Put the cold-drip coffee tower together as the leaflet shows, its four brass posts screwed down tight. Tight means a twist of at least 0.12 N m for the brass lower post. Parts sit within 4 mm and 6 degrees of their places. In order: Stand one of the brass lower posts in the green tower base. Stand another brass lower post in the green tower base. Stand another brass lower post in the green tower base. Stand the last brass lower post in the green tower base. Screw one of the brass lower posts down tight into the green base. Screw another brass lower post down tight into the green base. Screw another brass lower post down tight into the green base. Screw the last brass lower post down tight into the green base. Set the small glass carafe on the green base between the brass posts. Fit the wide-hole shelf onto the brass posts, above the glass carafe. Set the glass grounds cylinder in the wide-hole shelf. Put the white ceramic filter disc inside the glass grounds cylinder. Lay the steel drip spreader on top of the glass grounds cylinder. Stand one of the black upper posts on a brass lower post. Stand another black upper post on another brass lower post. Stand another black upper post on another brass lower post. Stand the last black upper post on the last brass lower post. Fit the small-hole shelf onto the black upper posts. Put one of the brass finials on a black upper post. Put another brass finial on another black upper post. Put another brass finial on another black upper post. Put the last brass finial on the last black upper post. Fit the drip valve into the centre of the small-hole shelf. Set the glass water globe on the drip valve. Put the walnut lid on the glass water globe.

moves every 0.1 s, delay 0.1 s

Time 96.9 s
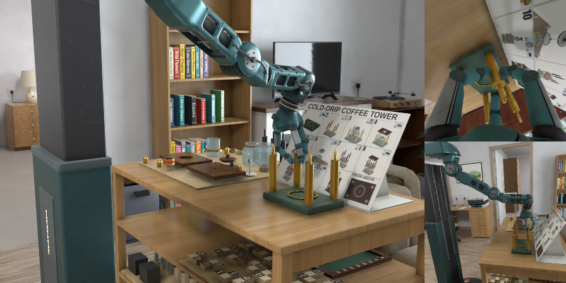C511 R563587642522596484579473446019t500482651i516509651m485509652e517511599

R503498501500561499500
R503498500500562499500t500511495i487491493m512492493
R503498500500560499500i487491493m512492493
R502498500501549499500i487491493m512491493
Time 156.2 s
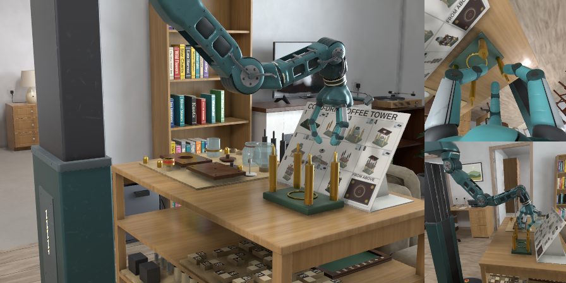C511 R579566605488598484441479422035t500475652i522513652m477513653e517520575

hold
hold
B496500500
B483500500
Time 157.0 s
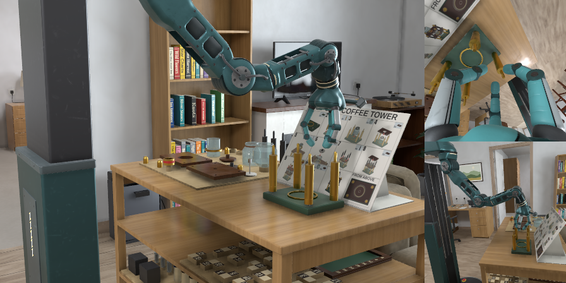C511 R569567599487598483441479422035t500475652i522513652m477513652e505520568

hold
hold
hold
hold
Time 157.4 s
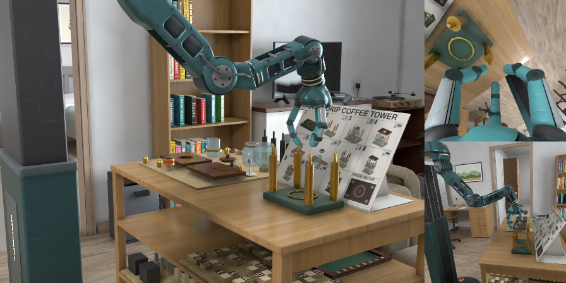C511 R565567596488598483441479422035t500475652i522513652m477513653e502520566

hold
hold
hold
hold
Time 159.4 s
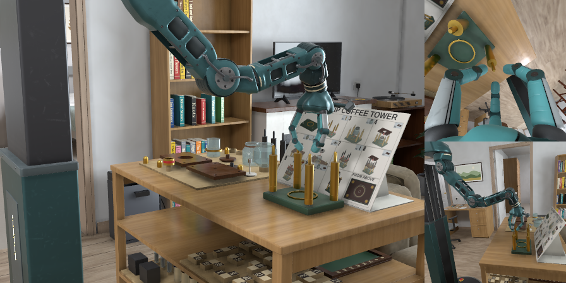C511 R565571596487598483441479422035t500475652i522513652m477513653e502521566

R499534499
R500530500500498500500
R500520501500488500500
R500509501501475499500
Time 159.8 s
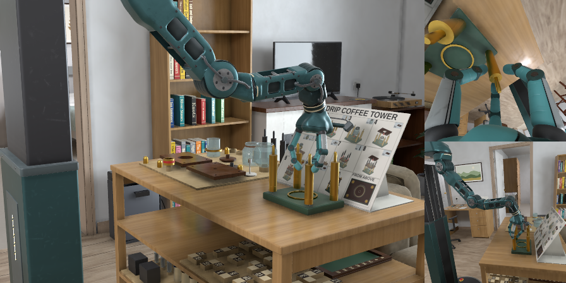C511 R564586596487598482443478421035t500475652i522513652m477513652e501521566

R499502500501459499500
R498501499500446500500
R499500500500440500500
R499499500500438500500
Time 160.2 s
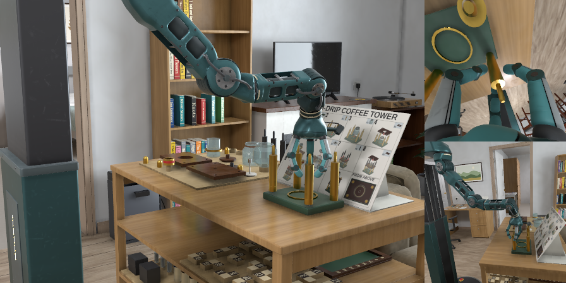C511 R564587596498598479490479403035t500475652i522513652m477513652e503520566

R499499500500438501500
R499500500500439501500
R499500499500439501500
R499500498500438500500
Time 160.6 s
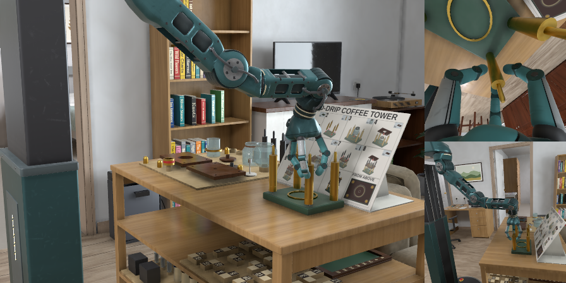C511 R564587596515598485568479430035t500475652i522513652m477513653e507515567

R500499499500439500500
R500500499500439501500
R501499500500439501500
R500500499499438500500
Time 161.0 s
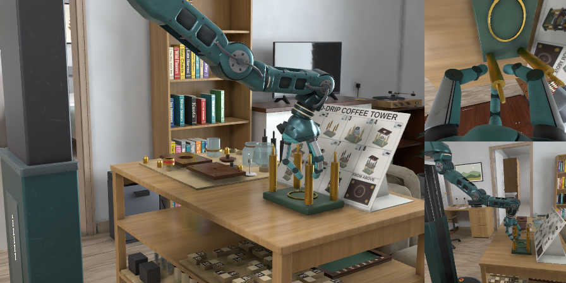C511 R564587596521598504596479519035t500475652i522513652m477513653e511510571

R500500500499438500500
R500500499500439500500
R501499500500439500500
R501500500500438500500
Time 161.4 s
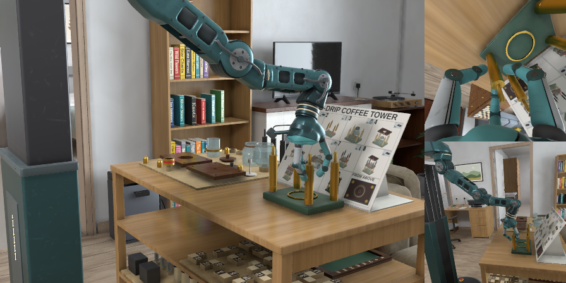C511 R564587596512598518556479580035t500475652i522513652m477513652e510511572

R501500501499439500500
R501500500500439499500
R501500501500439499500
R501500501500439500500
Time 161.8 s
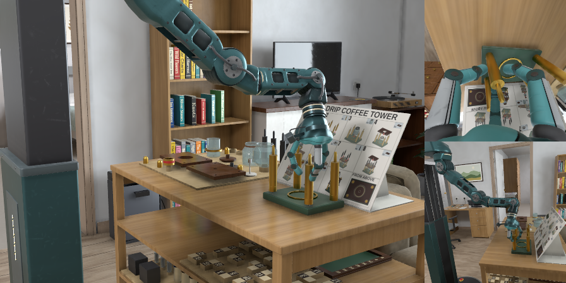C511 R564587596494598520474479594035t500475652i522513652m477513653e505516571

R501500501500439500500
R500501500500440499500t500503500i498499500m502499500
R500500500500451499500t500508500i493496500m507496500
R500500500500464499500t500512500i490494500m510494500
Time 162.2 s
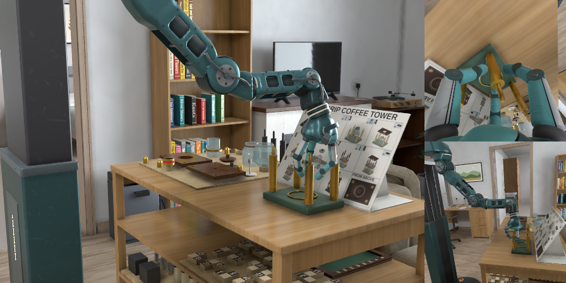C511 R564587596480598507408479532033t500476652i522512652m478513652e500521569

R500500500500480500500t500503500i497498500m503498500
Rt500503498i497498498m504498498
Rt500507495i491495494m509495494
Rt500512493i486492491m514492491
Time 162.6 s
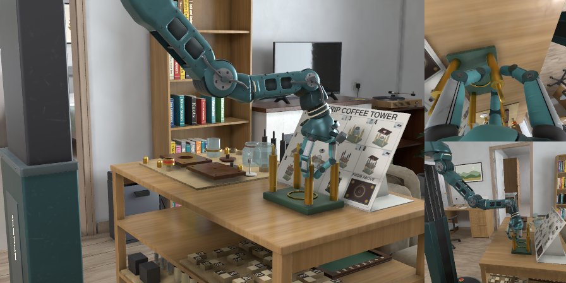C511 R565587596479598501403479509022t500481653i517510652m483510653e500522568

Ri488493493
Rt500512495i487492493m514492493
hold
hold
R499500500500512500500
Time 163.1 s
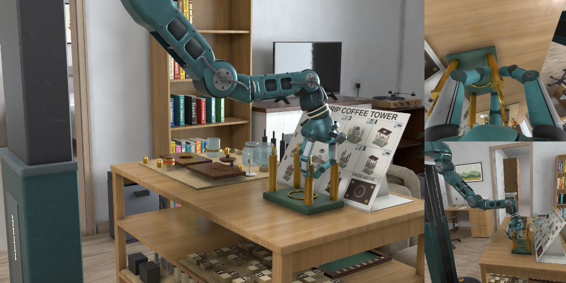C511 R565587596479598502403479509019t500482652i515509651m485509651e500522568

R499502499500526500500
R499502499500543500500
R498502499500554500500
R498502499500560500500
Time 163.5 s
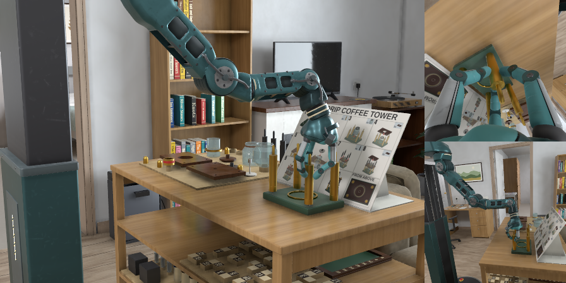C511 R565587596484598513421479558019t500482652i515509651m485509651e501520569

R498502499500561501500
R498502500500562501500
R498502500500562501500
R498502501500562501500
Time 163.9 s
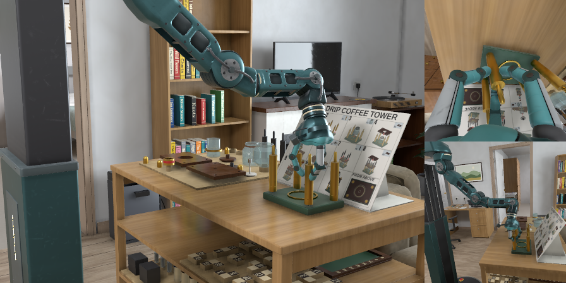C511 R564587596500598521495479598019t500482652i515509651m485509651e506515572

R498502501500561501500
R498502501500561501500
R498502501501562501500
R499502502501562501500
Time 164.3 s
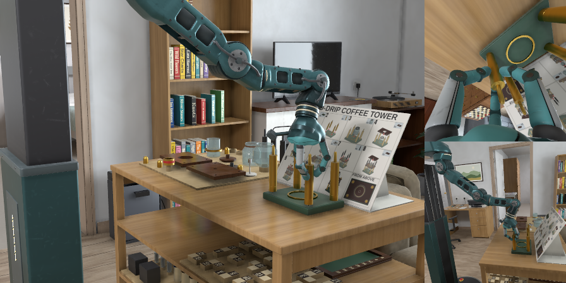C511 R564587596516598514572479566019t500482652i515509651m485509651e510510572

R499502502501562501500
R500502502501562501500
R500502502501562500500
R500502502501561500500
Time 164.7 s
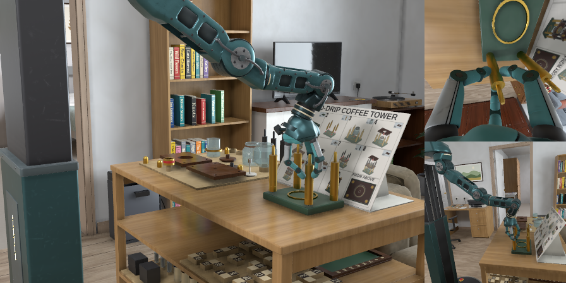C511 R564587596521598496597479487019t500482652i515509651m485509651e511510570

R501502501501561500500i487491493m513491492
R501502501502562500500i487491493m513491492
R501502501501562499500i488491493m513491492
R501502500501562499500i488491493m513491492
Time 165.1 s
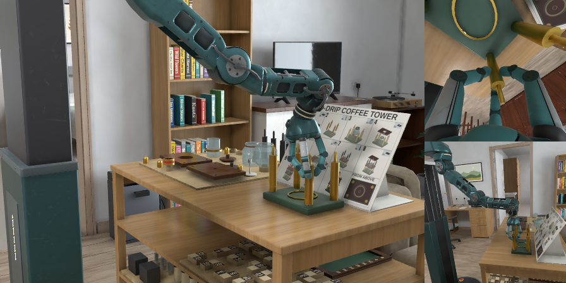C511 R564587596513598483561479424019t500482652i515509651m485509651e509514568

R501502500501562499500i488491493m513491493
R501502500501562499500i487491493m513491493
R501502499500560499500i488491493m513491493
R501502499500550499500i488491493m513491492
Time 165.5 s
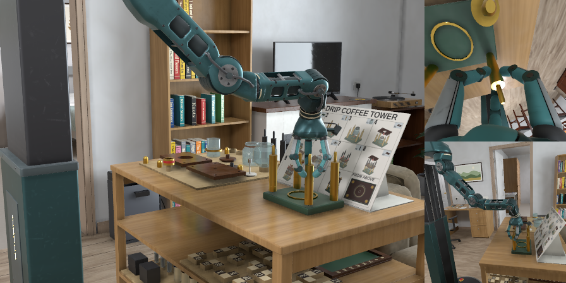C511 R564587596493598480470479407019t500482652i515509651m485509651e503520566

R500502500500536499500t500509496i491493495m510493494
R500502500500519499500t500503499i497498499m503498499
R499502500500505500500t500499500i501500500m499500500
R499502500500489500500t500499500m499501500
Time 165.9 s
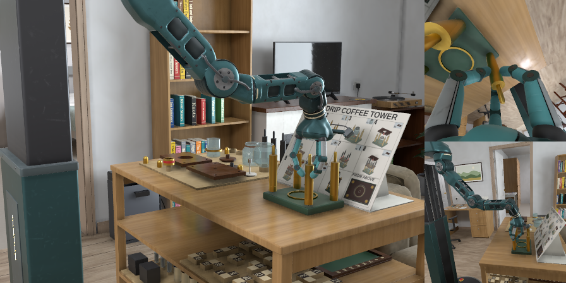C511 R565587596487598483441479422020t500482652i516509651m484509652e501521566

R499502500500475500500t500498500i501501500m498501500
R498501500500458500500t500498500i502501500m498501500
R498500500500446500500t500496500i503502500m497502500
R499499500500440500500
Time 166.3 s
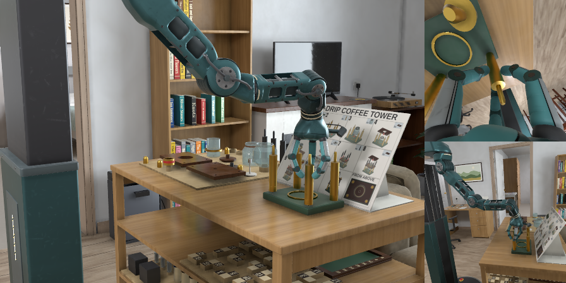C511 R564588596498598479490478403026t500478652i519511652m482510652e503520566

R500499500501439500500
R500499500501438500500t500499500i501501500m498501500
R500499500500439500500t500499500i502501500m498501500
R499499499500439500500t500499500i502501501m498501501
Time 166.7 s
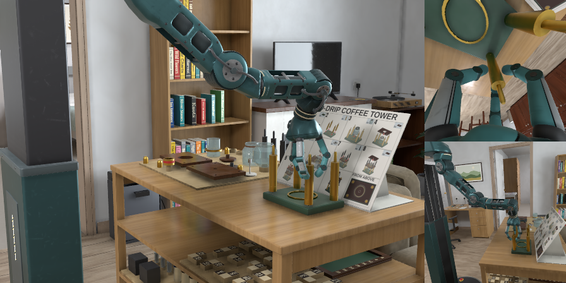C511 R564588596514598484561479423031t500476652i520512651m480512652e506517567

R499499499500439501500t500499500
R500499499500438501500
R500499499499438500500
R500500499500439500500t500499500
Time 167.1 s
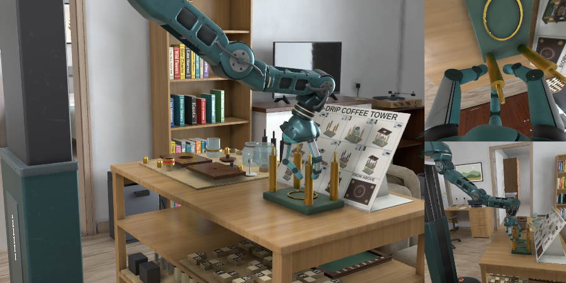C511 R564587596521598502597479508034t500475652i522513652m478513653e511510570

R500499500500439500500
R501499499499439500500
R500500499499439500500
R501500500500438500500
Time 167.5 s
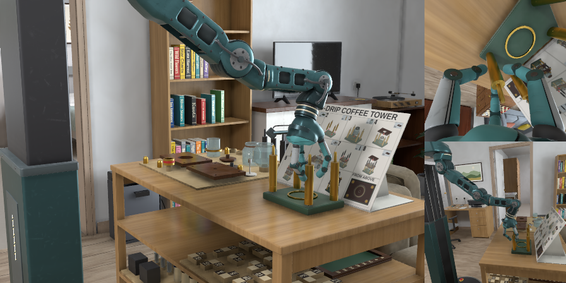C511 R564587596512598517556479580035t500474652i522513652m478513653e510511572

R501500501500438500500
R501500500499439500500
R501499500499439499500
R500499501500439500500
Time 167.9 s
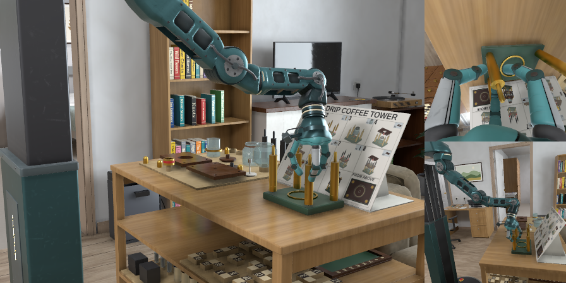C511 R565587596496598521485479597035t500474652i522513652m478513653e507514572

R500500501500439500500
R501500501500438499500
R500500501500440499500t500502500i498499500m503498500
R501499500500451500500t500508500i493496500m508496500
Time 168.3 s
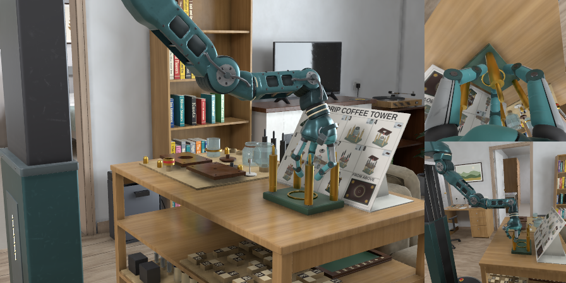C511 R564587596481598508411479541034t500474652i522513652m478512653e501521569

R501500500500464500500t500511500i490494500m510494500
R500500500501481500500t500510500m505497500
R499501500501493500500t500499500i498499499m501499499
R499501500500499500500t500504498i493496496m508496496
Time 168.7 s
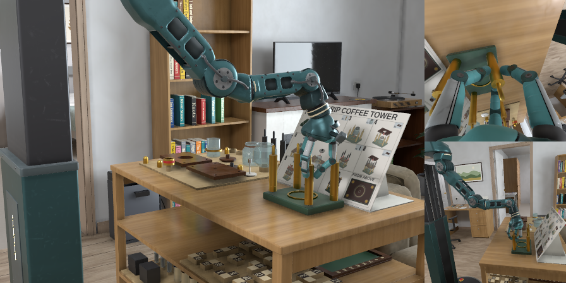C511 R565586596479598502403479509021t500482653i516509654m484509654e500521568

R499501500t500509495i488493492m514492492
Rt500514493i483491490m518489489
Ri484491491m517490490
Rt500512494
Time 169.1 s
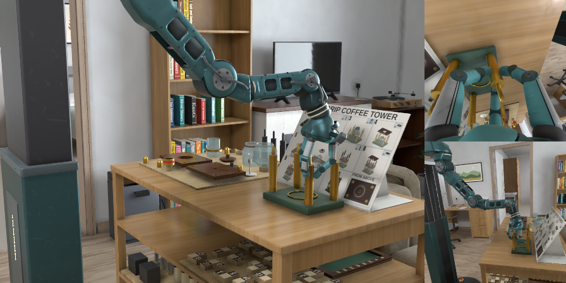C511 R565587596479598502403479509019t500482652i515509652m485509652e500522568

hold
hold
R499500500
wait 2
R499500499500512500500
R498500499500526500500
R498500499500543500500
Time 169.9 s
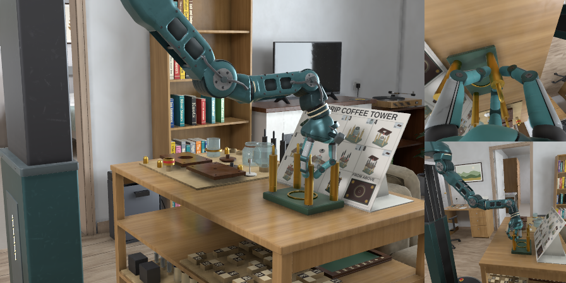C511 R565587596480598504404479520019t500482652i515509652m485509652e500522568

R498500498500554501500
R497500499500560501500
R497500499500562500500
R497500499499562500500
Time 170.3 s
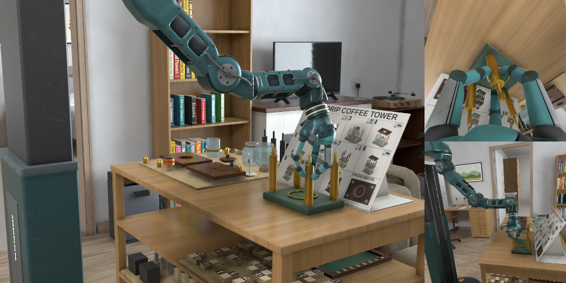C511 R564587596491598519454479586019t500482652i515509652m485509652e503518570

R497500500499562501500
R497500500500561501500
R497500500500561501500
R497500501500561501500
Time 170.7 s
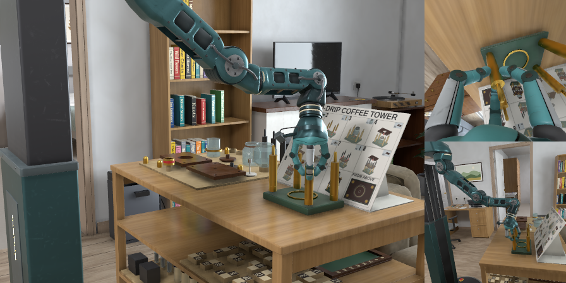C511 R564587596509598519537479591019t500482652i515509652m485509652e508513572

R497500501500561501500
R498500501500561500500
R498500502500562500500
R499500502501562500500
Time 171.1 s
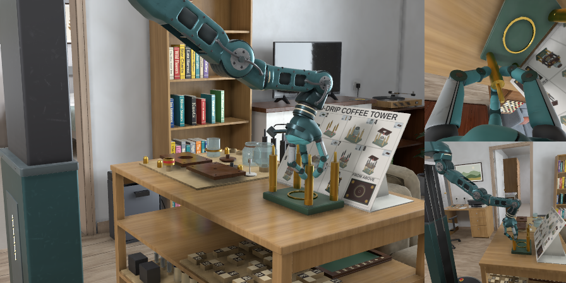C511 R564587596520598508589479540019t500482652i515509652m485509652e510510572

R499500502501561500500
R500500502501561500500
R500500501501562500500
R500500501501562499500
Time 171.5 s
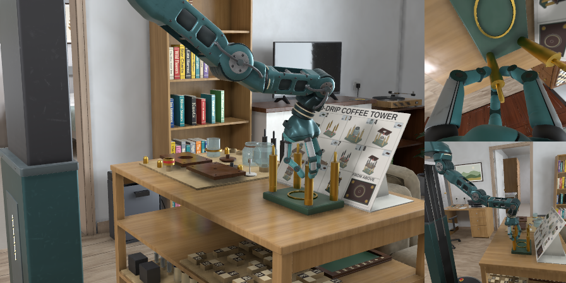C511 R564587596517598488582479447019t500482651i515509652m485509652e509513568

R501500501500562499500
R501500501500562499500
R501500500501562499500
R501500499501562499500
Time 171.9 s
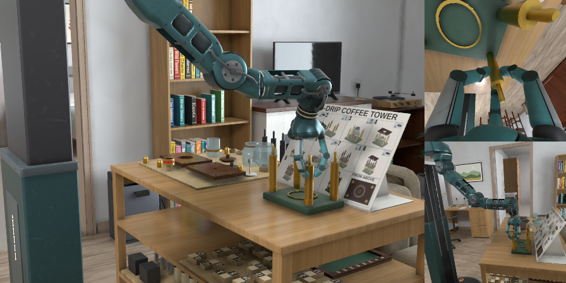C511 R564587596502598479512479403019t500482651i516509652m485508652e505518566

R501500499500560499500
R500500499499549499500
R500500499500536498500t500509496i488493494m512492494
R500500500500520498500t500503499i496498498m504497498
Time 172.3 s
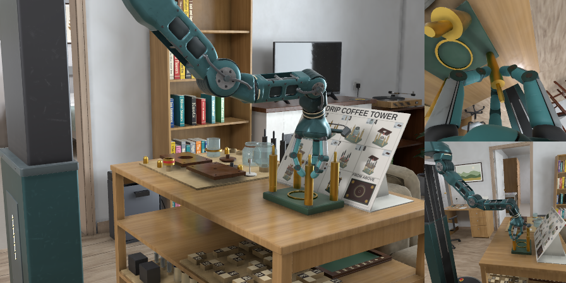C511 R564587596488598482451479416019t500482652i516509652m485508652e502521566

R499500500499505499500t500499500i501500500m499500500
R499500500499489499500t500499500m499501500
R499500500499475499500t500498500i501501500m498501500
R499500499500458499500t500498500i501501500m498501500
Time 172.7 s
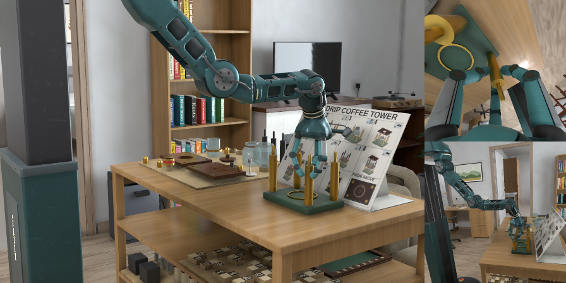C511 R564587597489598482450479416023t500480652i518510653m484509652e501522566

R499499499500446500500t500495500i504502500m494504500
R500499500500440500500t500494500i505503499
R500499500500439500500t500496500
R500500499500439500500t500499500i502501500
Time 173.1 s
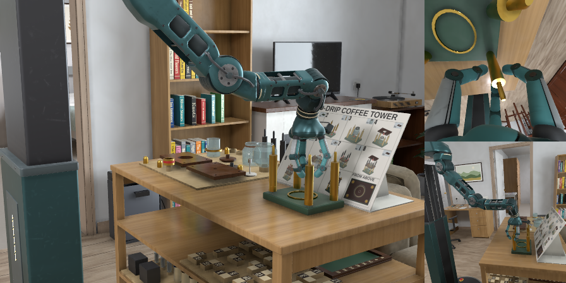C511 R564587596507598480532479408035t500474652i522513652m479512652e505518566

R500500499500439500500
R500500499500438500500
R500499499500438501500
R499499499500439501500
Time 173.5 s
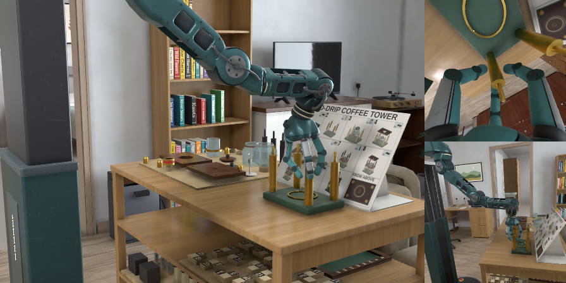C511 R564587596520598493592478466035t500474652i523513652m478513652e509513569

R500499499500439501500
R500500499500439500500
R500500500500439500500
R500500500500439500500
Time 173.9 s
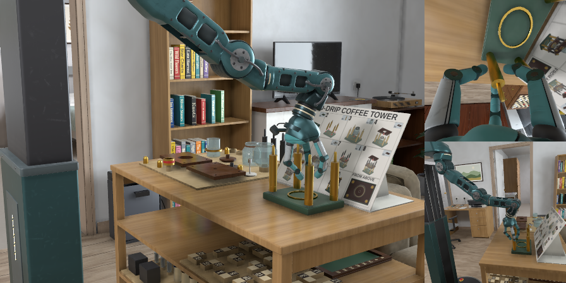C511 R564587596518598511585479548035t500474652i523513652m478513652e510511571

R501499500499438500500
R501500500499438500500
R501500500499439500500
R501500500500439500500
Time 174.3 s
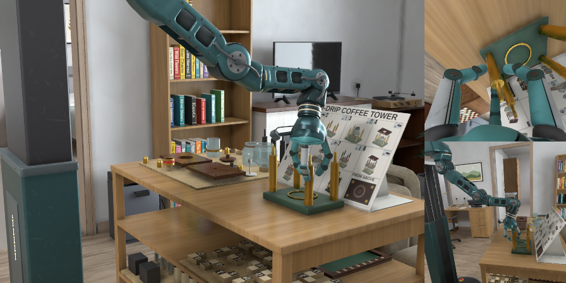C511 R564587596505598520527479594035t500474652i523513652m478513652e508512572

R501500500500438500500
R500500500500438500500
R500500501500439499500
R501500501500439499500
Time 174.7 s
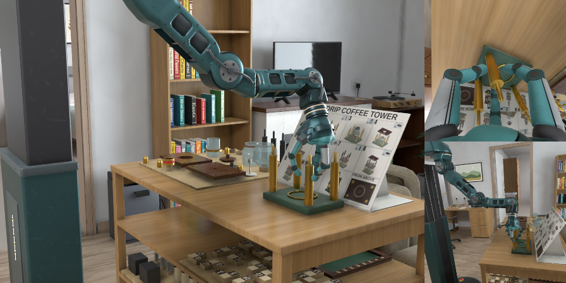C511 R564587596486598516436479574035t500474652i523513652m478513652e503519570

R501500501500441500500t500502500i498499500m502499500
R501500501500451500500t500508500i493496500m507496500
R500500500500464499500t500511500i490494500m510494500
R500500500501480499500t500502500i498499499m502499499
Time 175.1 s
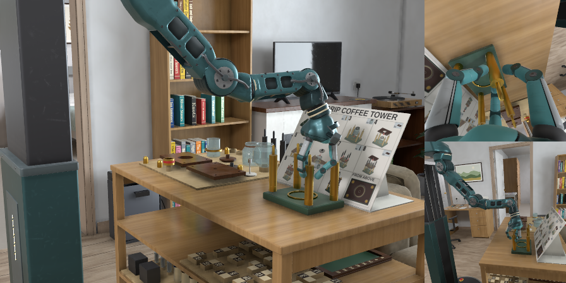C511 R564587596479598504404479520027t500479652i520511653m481511653e501521569

Rt500503498i494497497m505497497
Rt500508495i490494493m511494493
R499500500t500512494i486492492m515492492
Rm513492493
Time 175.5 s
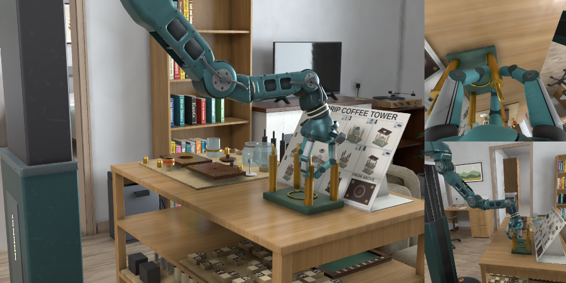C511 R564587596480598502403480509020t500481651i515509651m485509651e500522568

hold
R499499500500502500500
R499499499500512500500
R499499499500525501500
R499499499500542501500
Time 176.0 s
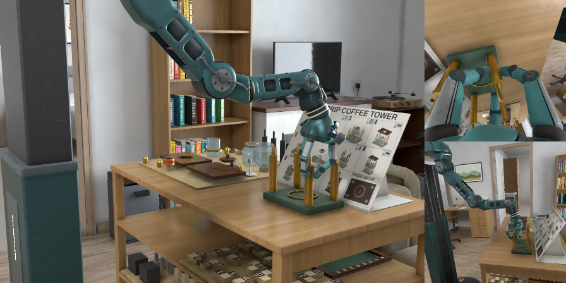C511 R564587596480598504403480515019t500481651i515509651m485509651e500522568

R498499499500554500500
R498499499499560500500
R498499499499562501500
R498499499500562501500
